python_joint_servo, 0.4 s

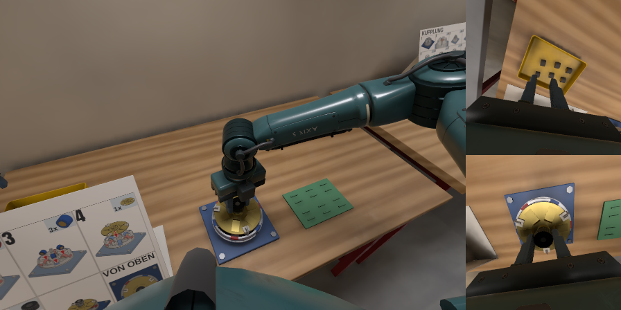R joints 92 24 -112 106 -93 69 -117, 397 -62 100, -1 0 -100, 33 -94 -1, 35. L joints 102 68 -114 78 97 -78 34, 478 492 167, 2 0 -100, 44 -90 0, 26. Torso joints 485. Base. Head -8 45. Camera 109 -11 565, 70 -10 -71, -14 -99 0
right.servo_j([1.614, 0.417, -1.954, 1.847, -1.627, 1.206, -2.049])
right.gripper.move(0.035)
left.servo_j([1.781, 1.193, -1.982, 1.355, 1.688, -1.363, 0.589])
left.gripper.move(0.026)
torso.move(0.485)
base.move(0.000, 0.000, 0.000)
head.move(-0.136, 0.789)

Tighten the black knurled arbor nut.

right.servo_j([1.594, 0.420, -1.936, 1.841, -1.641, 1.224, -1.107])
right.gripper.move(0.000)
left.servo_j([1.777, 1.191, -1.983, 1.352, 1.689, -1.359, 0.587])
torso.move(0.487)
